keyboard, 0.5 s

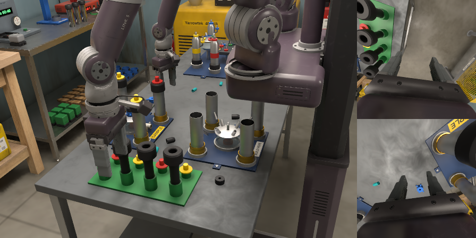R -81 564 1314, 1 100 -1, -73 0 -68, 52. L -174 451 644, 0 100 0, -28 0 -96, 74. Base. Camera 681, -3 48 87, 100 6 0

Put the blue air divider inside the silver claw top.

R> a67 f38 w74 q7
